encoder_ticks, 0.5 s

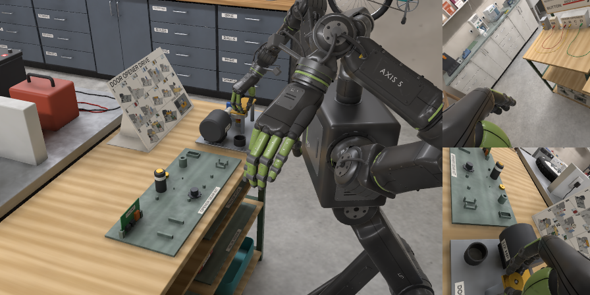R joints 6 130 -73 98 27 45 59, 230 -580 122, 2 1 -100, 92 39 2, 17, tips 15 31 124, 25 59 125, 8 66 126, -10 42 56, -22 41 51. L joints 28 130 19 104 111 -102 54, 270 416 508, 0 1 -100, -77 -64 -1, 96, tips 15 12 123, 21 -106 124, 4 -106 125, -13 -107 122, -28 -104 102. Torso joints 449. Base. Camera 385 1085 939, -3 -86 -51, -100 5 -1
2112,3522,1222,3163,2353,2560,2717,17,15,31,124,25,59,125,8,66,126,-10,42,56,-22,41,51,2369,3522,2265,3233,3307,889,2658,96,15,12,123,21,-106,124,4,-106,125,-13,-107,122,-28,-104,102,449,0,0,2048

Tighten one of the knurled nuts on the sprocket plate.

2191,3574,1190,3315,2543,2276,2798,2,18,62,110,21,44,119,6,45,117,-10,43,56,-21,41,51,2369,3523,2266,3233,3308,889,2659,96,15,12,123,21,-106,124,4,-106,125,-13,-107,122,-28,-104,102,449,0,0,2048
